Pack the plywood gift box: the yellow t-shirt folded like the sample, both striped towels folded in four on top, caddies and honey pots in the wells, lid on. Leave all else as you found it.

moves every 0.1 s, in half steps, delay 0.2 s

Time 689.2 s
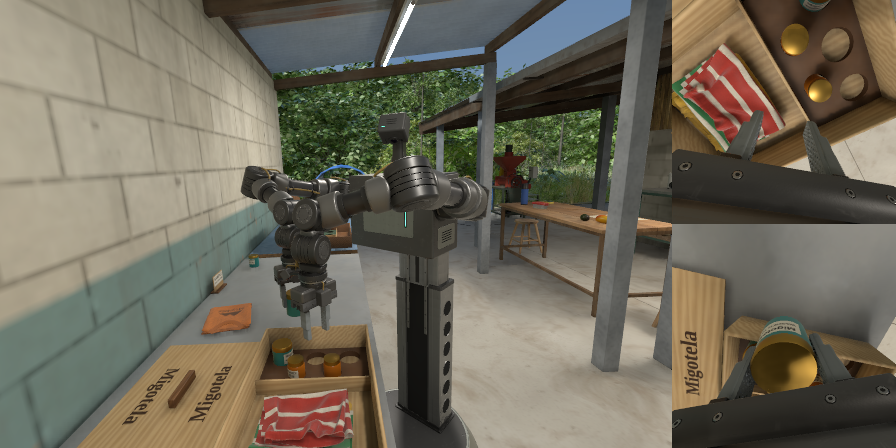C511 R463612485500600501592500540059e432516529 L485606430500600500571500570049e541515416

R525502468500514500500 L554486461
R525502466500514500500 L554488461
R525502466500514500500 L558492461e555486471
R525504466500514500500 L560494465500500500497
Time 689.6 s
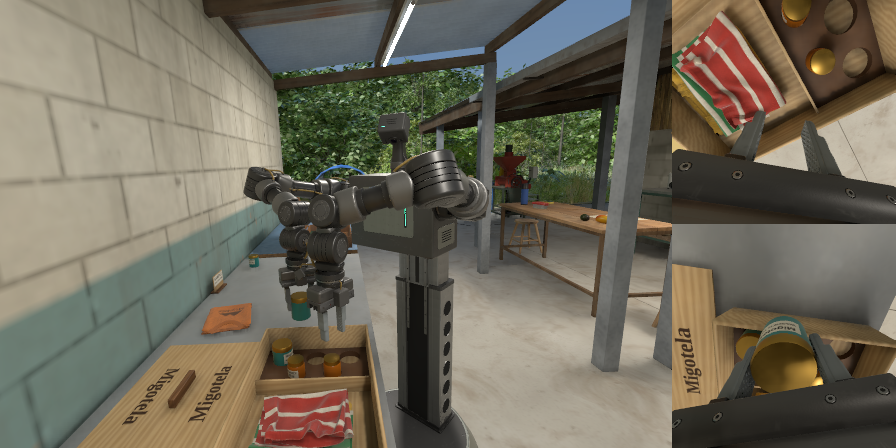C511 R468612479500600500595500531059e436517523 L495603422500600500571500570044e552513410

R527506466500514500500 L559496469
R527506466498516500500 L559498469
R527506464498516500500 L561500470
R525508466500514500500 L561500470
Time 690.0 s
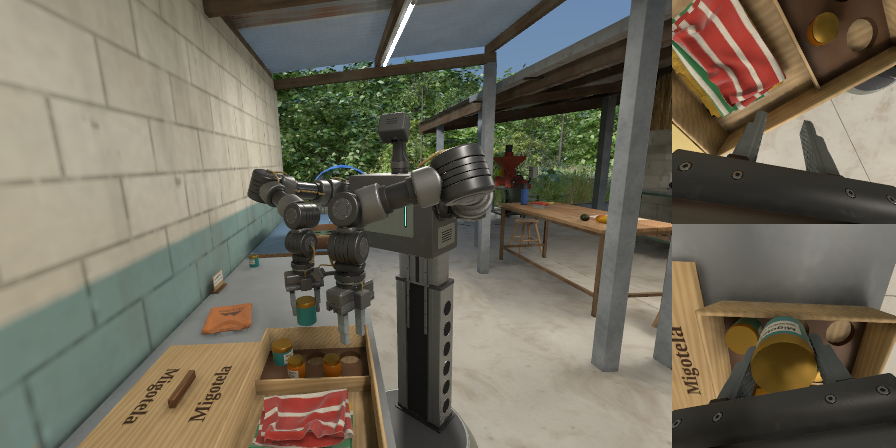C511 R473613472500600500598500522059e441519517 L507602416500600500571500570041e563512404

R521518472500512500500 L557500471
R516528479500510500500 L551500475500500500497
R509546489 L540500480
R503558494e511534485 L532498485
